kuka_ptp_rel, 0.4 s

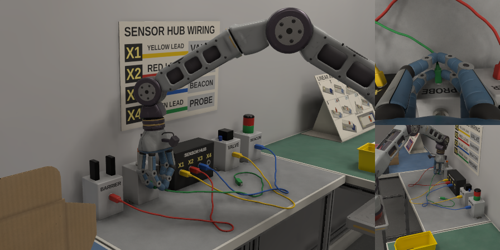R joints -36 53 69 6 64 -55, 814 413 66, -14 1 -99, 3 100 1, 0, tips 19 -4 147, 18 5 148, -18 13 146, -18 -12 146. Torso joints 424. Camera -13 1177 513, 67 -70 -24, -72 -69 1

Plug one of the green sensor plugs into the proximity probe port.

PTP_REL {A1 0.09, A2 0.10, A3 -0.15, A4 -0.01, A5 0.06, A6 -0.08}
GRIP(2.9)
SET_thumb({thumb_x 0.1, thumb_y -35.6, thumb_z 15.3})
SET_index({index_x 0.0, index_y 46.9, index_z 24.7})
SET_middle({middle_x 0.0, middle_y 34.7, middle_z 19.1})
SET_ring({ring_x 0.0, ring_y -35.7, ring_z 19.8})
